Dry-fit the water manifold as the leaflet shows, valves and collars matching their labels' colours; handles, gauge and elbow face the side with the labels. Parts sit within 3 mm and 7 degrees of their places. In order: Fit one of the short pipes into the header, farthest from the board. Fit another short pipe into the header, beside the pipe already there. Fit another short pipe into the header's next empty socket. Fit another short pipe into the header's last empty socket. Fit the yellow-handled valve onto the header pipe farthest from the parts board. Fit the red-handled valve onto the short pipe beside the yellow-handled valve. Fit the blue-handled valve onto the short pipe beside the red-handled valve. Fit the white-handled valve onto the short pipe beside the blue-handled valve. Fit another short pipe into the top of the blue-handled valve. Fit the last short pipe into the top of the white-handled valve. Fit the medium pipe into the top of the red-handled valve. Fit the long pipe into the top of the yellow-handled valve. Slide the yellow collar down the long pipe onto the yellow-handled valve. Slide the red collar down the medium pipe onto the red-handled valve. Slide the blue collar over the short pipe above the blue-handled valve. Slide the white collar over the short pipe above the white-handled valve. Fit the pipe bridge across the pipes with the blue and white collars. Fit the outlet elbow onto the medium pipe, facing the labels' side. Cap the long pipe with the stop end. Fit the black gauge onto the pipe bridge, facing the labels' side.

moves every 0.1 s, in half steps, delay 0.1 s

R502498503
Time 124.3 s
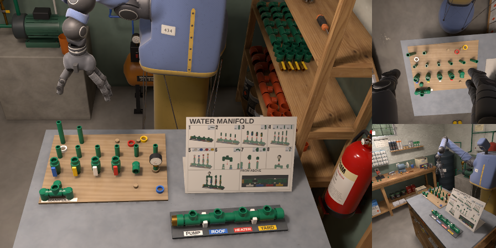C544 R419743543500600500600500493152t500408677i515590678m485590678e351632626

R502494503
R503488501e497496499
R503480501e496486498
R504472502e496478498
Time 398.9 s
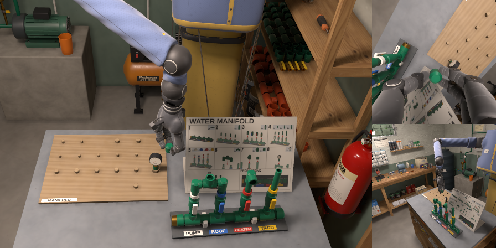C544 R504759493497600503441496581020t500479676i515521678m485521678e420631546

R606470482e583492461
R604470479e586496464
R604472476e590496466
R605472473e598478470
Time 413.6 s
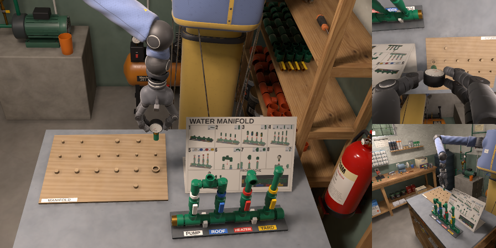C544 R488750511498600500400498501043t500466676i515531678m485532678e403620559

R509452446500496500500
R516468434500494500500
R518476423
R527478414501496502500
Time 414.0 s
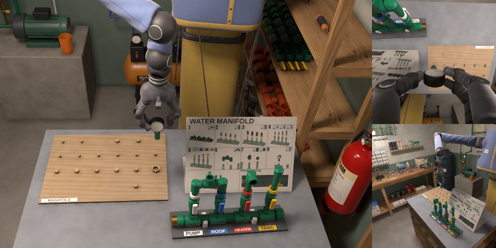C544 R490739499498600500400498497043t500466676i515531678m485532678e409614556

R539476414498494501500
R554476416
R564474423498496501500
R576474434498494501500e591492456
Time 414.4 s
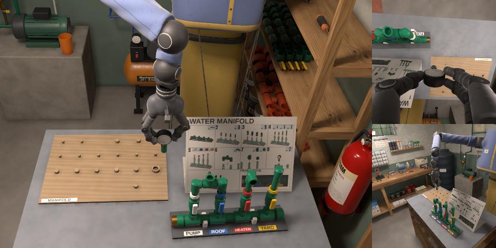C544 R498735479498600501400498494043t500466676i515531678m485532678e423613547

R585476443498494501500e593494459
R593478452498494501500e595500463
R597480461e593504466
R590486469497496499500e586506471
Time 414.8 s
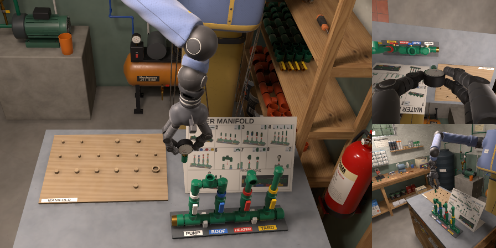C544 R516731466498600501401498490043t500466676i515531678m485532678e444611539

R576496473e584496478
R554510483e568492486
R533514492e539502490
R513508498
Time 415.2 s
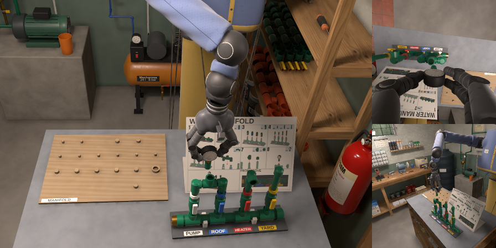C544 R532731460497600501401498488043t500466676i515531678m485532678e461609534

R503500501
hold
hold
hold
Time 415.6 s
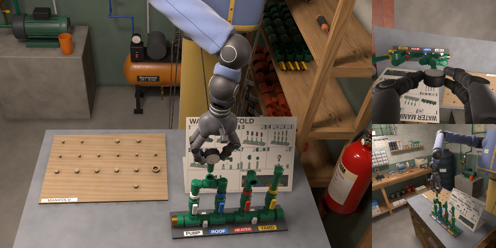C544 R534732459498600500401498488043t500466676i515531678m485532678e463610534

hold
hold
R503496505
hold
